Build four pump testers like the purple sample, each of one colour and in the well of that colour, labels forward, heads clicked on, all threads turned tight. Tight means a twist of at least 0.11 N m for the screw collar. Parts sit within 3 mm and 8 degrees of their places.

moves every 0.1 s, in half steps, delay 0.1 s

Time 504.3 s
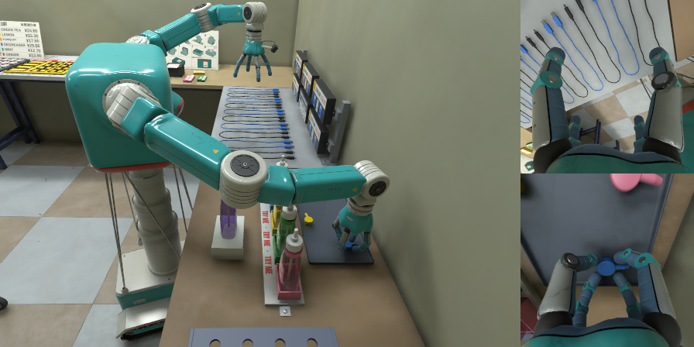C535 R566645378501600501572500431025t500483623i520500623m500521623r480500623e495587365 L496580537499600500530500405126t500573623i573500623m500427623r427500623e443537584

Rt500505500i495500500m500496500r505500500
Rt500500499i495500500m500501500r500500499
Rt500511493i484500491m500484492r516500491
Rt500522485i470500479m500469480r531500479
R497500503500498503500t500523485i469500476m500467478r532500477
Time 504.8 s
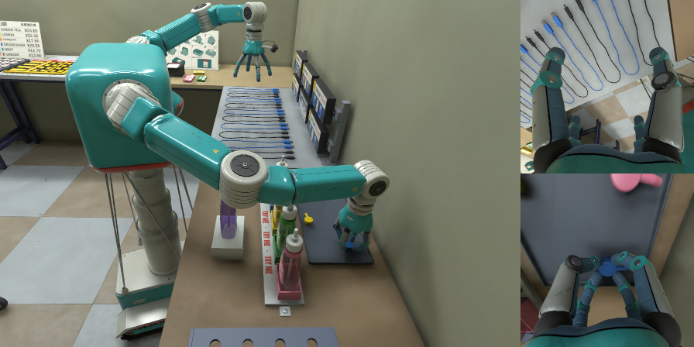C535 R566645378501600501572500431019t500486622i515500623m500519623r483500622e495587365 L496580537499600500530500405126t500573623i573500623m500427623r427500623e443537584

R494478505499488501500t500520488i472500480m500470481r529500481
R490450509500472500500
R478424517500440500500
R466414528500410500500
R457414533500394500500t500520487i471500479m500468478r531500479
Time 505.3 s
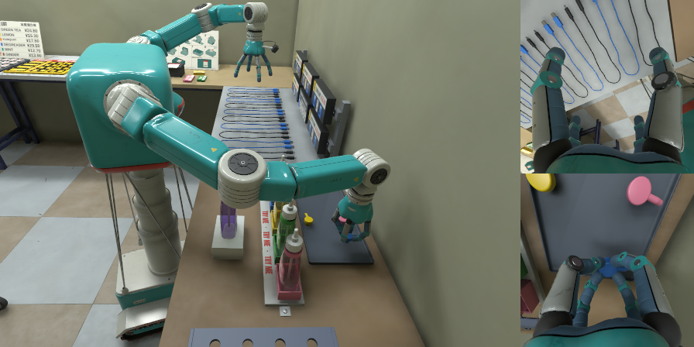C535 R562634381500600500591500459018t500487622i515500622m500519622r484500622e492581359 L496580536499600500530500405126t500573623i573500623m500427623r427500623e443537584

R456416538500392500500t500523485i468500475m500465475r534500475
R454416539500390500500t500525482i465500471m500463471r536500471e488458478
R453418540501392501500t500526481i464500468m500461468r537500469
R449420542500390503500
R447426546499390501500i464501469
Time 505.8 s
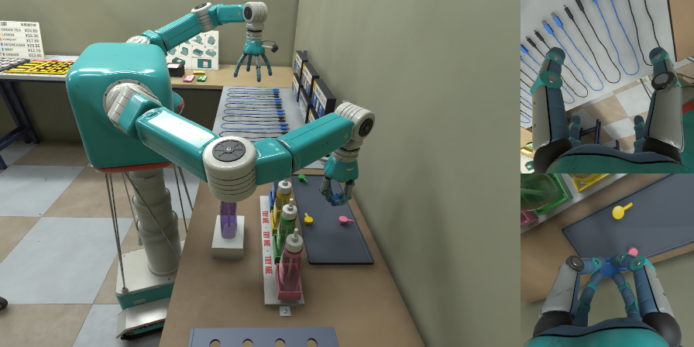C535 R550612392500600500582500557018t500488622i515500622m500519622r484500622e489571354 L496580536499600500530500405126t500573623i573500623m500427623r427500623e443537584

R444430548500390500500e493458493 Le501500499
R440434552500392500500t500523484i466501473m499463472r535501473e495452494 Le501500499
R435442554500392500500t500518489i473501481m499469480r528501481e497458500
R432452556500392500500i473501481m499469480r528501481e498460504
R431464561500394500500i473501481m499469480r529501481e502466509
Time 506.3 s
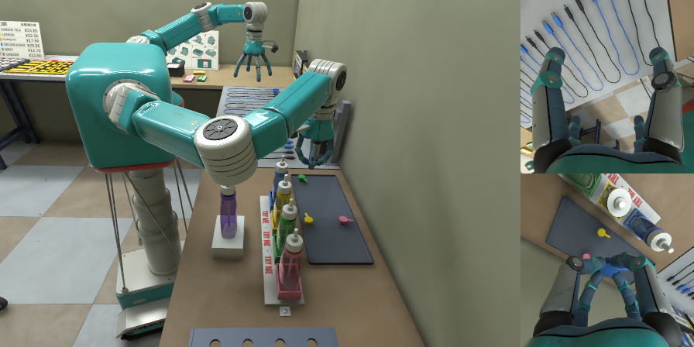C535 R534595406501600500493500600018t500488622i515500622m500519623r484500622e488559353 L496580536499600500530501405126t500573623i573500623m500427623r427500623e443537584

R431474561500398503500t500519488i471501479m499468478r530501479e508484512
R447480546501422501500t500518489i472501481m499469480r529501481e507484510
R463488528500448500500i473502481m499469480r529502481e503486506
R481492515500474500500i473502481m499469480r529502481e503490506
Ri472502481m499469480r529502481
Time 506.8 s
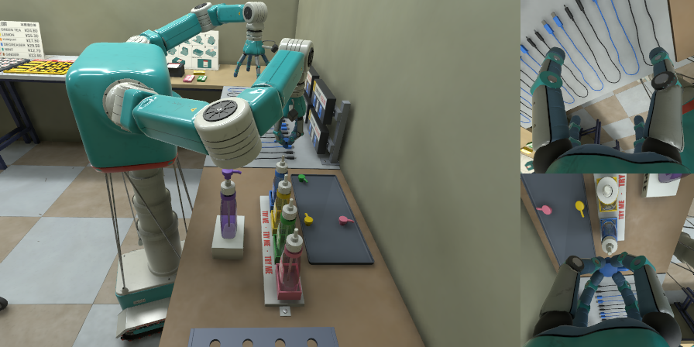C535 R520590418500600499428501569018t500487622i515500622m500519622r484500622e489555355 L496580536499600500530501405126t500573623i573500623m500427623r427500623e443537584

Ri472502481m499469480r529502481
Ri473502481m499469480r529502481
R499502499500498500500t500520487i470502477m499467476r532502477
R503518497500486500500t500522485i468502475m499465473r534502475
R504534496500474500500i467502474m499464473r534502474
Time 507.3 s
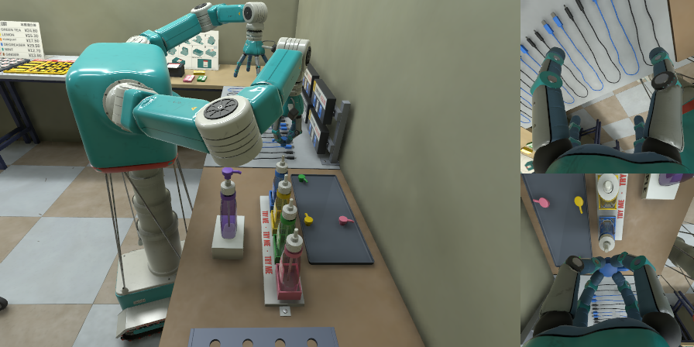C535 R520590418500600500426500567018t500487622i515500622m500519622r484500622e489555355 L496580536499600500530500405126t500573623i573500623m500427623r427500623e443537584

R503534497500474500500i467502474m499464473r534502474
R500526497500482500500i467502474m499464473r534502474
R499522499i467502474m499464472r534502474
R499522499i467502474m499464472r534502474
R499522499t500524484i465502472m499462470r536502472
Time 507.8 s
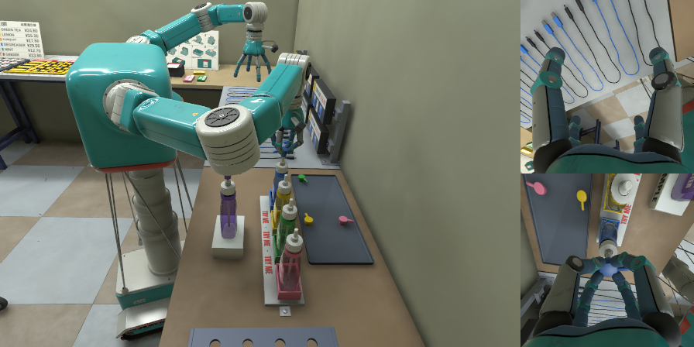C535 R521598418500600500416500554018t500488622i515500622m500519622r484500622e489559354 L496580536499600500530500405126t500573623i573500623m500427623r427500623e443537584

R499528499t500526480i462502466m499460464r539502466
R499532499t500530475i460500461m500458462r541500461
R499536499t500531473i459500458m500457459r542500458
Ri459500459m500457460r542500459
Rt500530474
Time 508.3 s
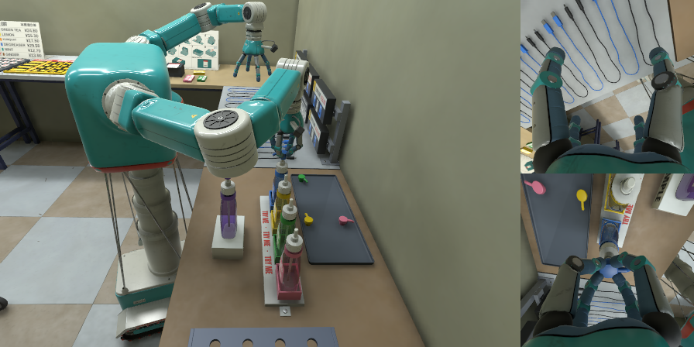C535 R521600418501600500416501554017t500489621i514500621m500519622r485500621e489559354 L496580536500600500530500405126t500573623i573500623m500427623r427500623e443537584

R500518500
R499506499
R499496499
R499488499
R497484500500500500500
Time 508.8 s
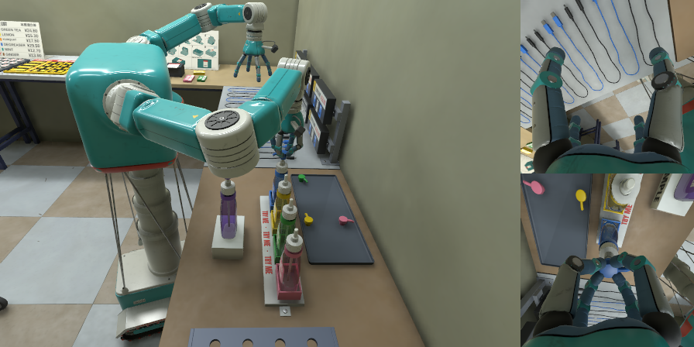C535 R521600417499600500416500554017t500489621i514500622m500519622r485500622e489559354 L496580536499600500530500405126t500573623i573500623m500427623r427500623e443537584

R497484500t500526480i463500468m500460468r538500468
Rt500522485i468500475m500465475r533500475
R500494500
hold
hold
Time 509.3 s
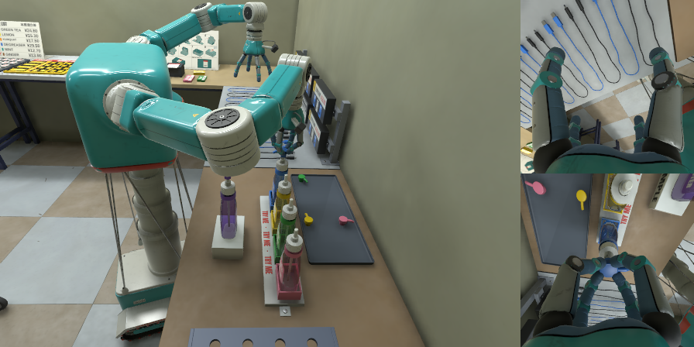C535 R521598418499600500416499554018t500488622i514500622m500519622r484500622e489559354 L496580536499600500530500405126t500573623i573500623m500427623r427500623e443537584

R497506500
R496514498
R496512498
hold
Rt500524482i466500472m500463472r535500472
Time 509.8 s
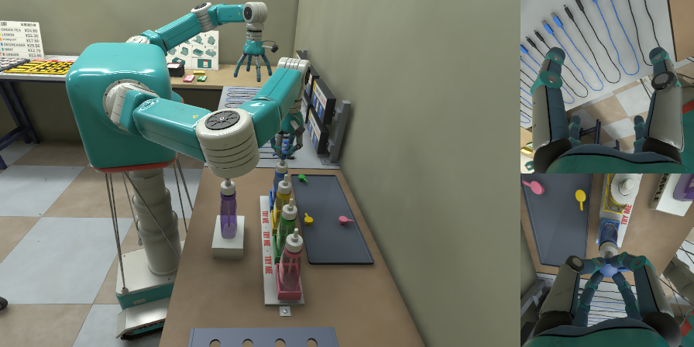C535 R520600418499600500416500554018t500488622i514500622m500519622r484500622e489559354 L496580536499600500530500405126t500573623i573500623m500427623r427500623e443537584

Rt500527479i463500467m500460467r538500467
R500500500500498500500t500531473i459500458m500456458r542500458
R499500499500494500500i459500459m500456459
R497500500500488500500t500530474
R497500500500482500500
R499500499500480500500
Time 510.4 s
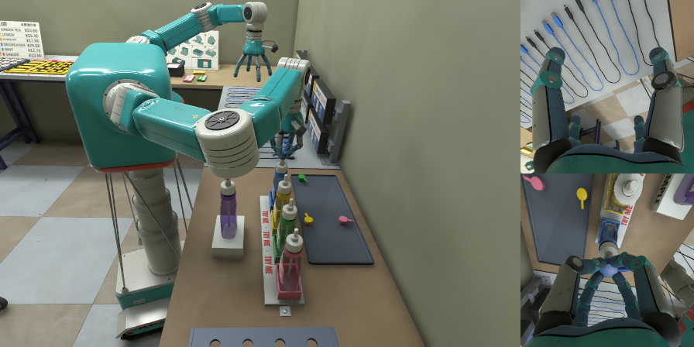C535 R520600418499600500412499547017t500489621i514500622m500519622r484500622e489560354 L496580536499600500530500405126t500573623i573500623m500427623r427500623e443537584

R499500499500482500500
R499500499499486499500
R500500500499490499500
hold
hold
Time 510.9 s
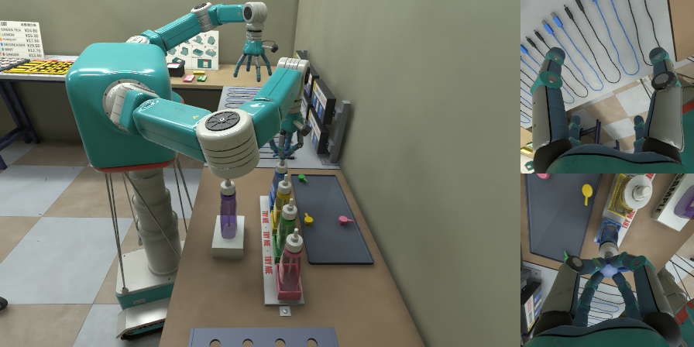C535 R521600418500600500407500537017t500489621i514500622m500519622r484500622e489560354 L496580536499600500530500405126t500573623i573500623m500427623r427500623e443537584

hold
R499500499500494500500
R499500499500490500500
R499500499500486500500
R497500500500484500500
R499500501500484500500
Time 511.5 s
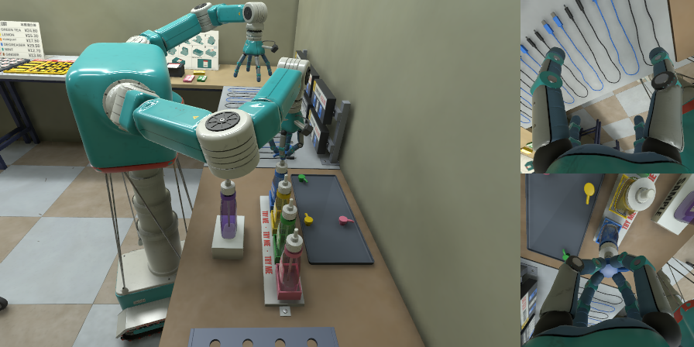C535 R521600417500600500404500530017t500489621i514500622m500519622r484500622e489560354 L496580536499600500530500405126t500573623i573500623m500427623r427500623e443537584

R500500500500486500500
hold
hold
R497500500500504500500
R497500500500508500500
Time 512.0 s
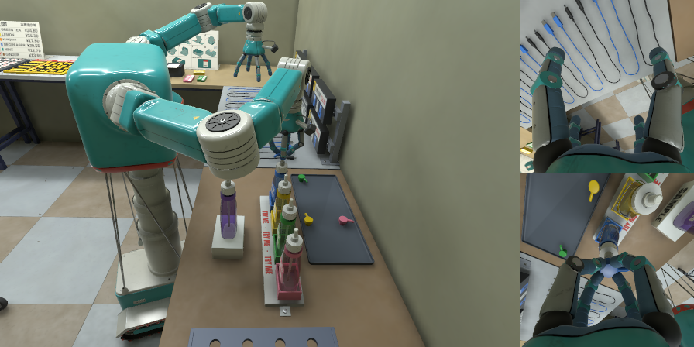C535 R521600418500600500403500523017t500489621i514500622m500519622r484500622e489560354 L496580536499600500530500405126t500573623i573500623m500427623r427500623e443537584

R499500499500514500500
R499500499500516500500
R499500499500514500500
R497500500500512500500
R497500500500508500500
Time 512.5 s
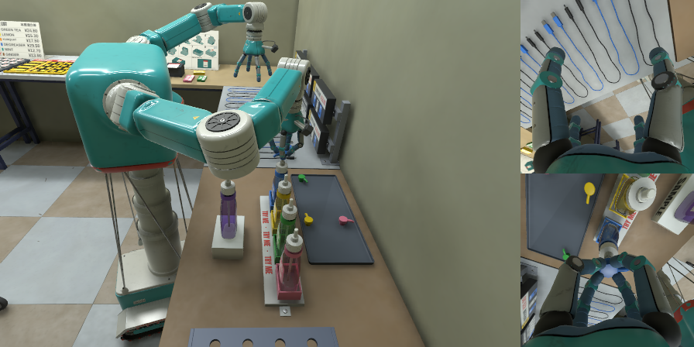C535 R521600418500600500406500535017t500489621i514500622m500519622r484500622e489560354 L496580536499600500530500405126t500573623i573500623m500427623r427500623e443537584

hold
hold
R499500499500512500500
R499500499500526500500
R497500497500536500500
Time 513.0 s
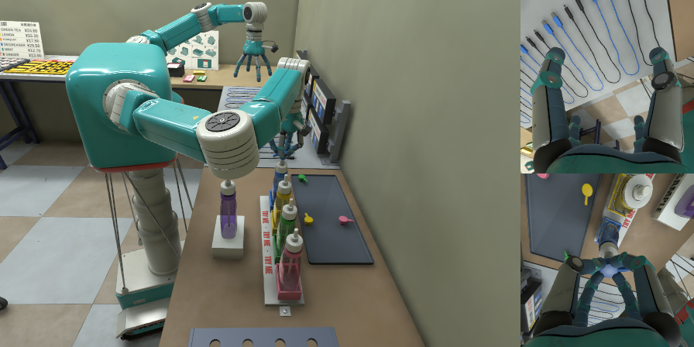C535 R521600418500600500409500542017t500489621i514500622m500519622r484500622e489560354 L496580536499600500530500405126t500573623i573500623m500427623r427500623e443537584

R496500498500540500500
R496500498500542500500e499492501
R499500499500542500500
R499500499500538500500
R499500499500532500500
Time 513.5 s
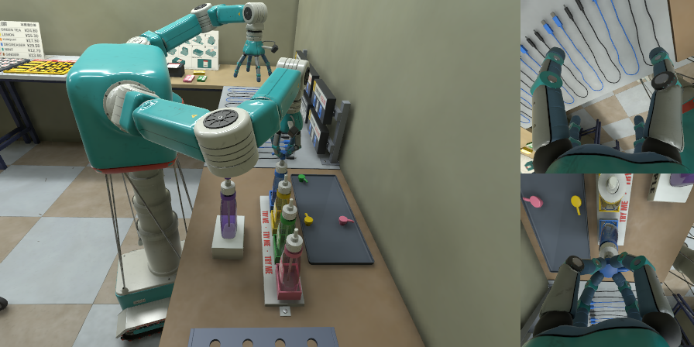C535 R520600417500600500430500572017t500489621i514500622m500519622r484500622e488559353 L496580536499600500530500405126t500573623i573500623m500427623r427500623e443537584

R497500500500520500500
R497500500499506501500
R499500499499492501500
R499500499500484500500
R499500499500480500500
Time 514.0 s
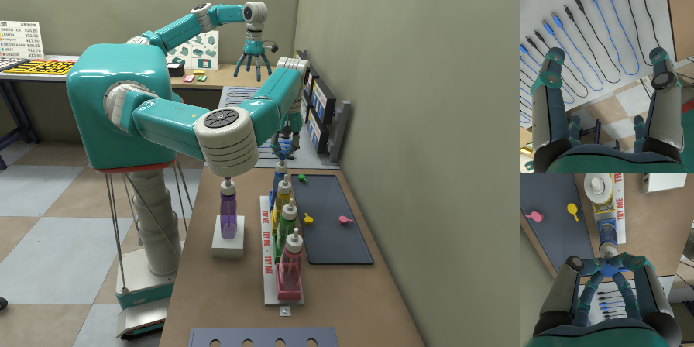C535 R520600417499600500436500577017t500489621i514500622m500519622r484500622e489559354 L496580536499600500530500405126t500573623i573500623m500427623r427500623e443537584

R499500499500480500500
R500500500500488500500
hold
hold
R497496500
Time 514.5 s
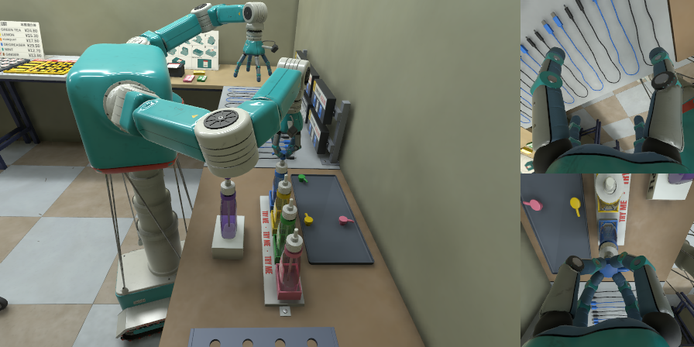C535 R520600417499600500428500569017t500489621i514500622m500519622r484500622e489559354 L496580536499600500530500405126t500573623i573500623m500427623r427500623e443537584

R497490500
R499486501t500528477i461500462m500458462r540500462
R500486500t500524483i466500472m500463471r535500472
Rt500522485i468500475m500465474r533500475
hold
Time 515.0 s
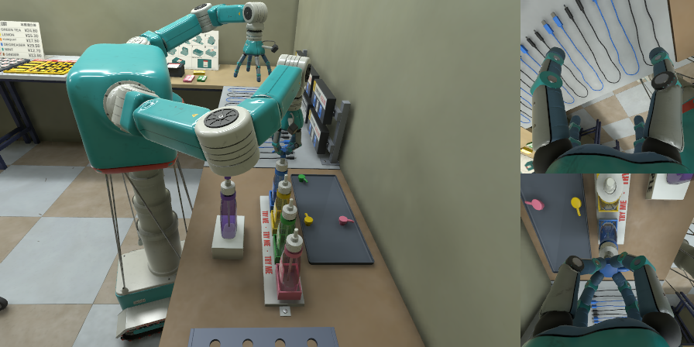C535 R520598417499600500428500569018t500488621i514500622m500519622r484500622e489558354 L496580536499600500530500405126t500573623i573500623m500427623r427500623e443537584

R497496500t500525481i464500469m500461469r537500469
Rt500528478i461500464m500458464r540500464
Rt500530474i459500458m500456458r542500458
hold
R499502499
R497510500
R497512500
hold
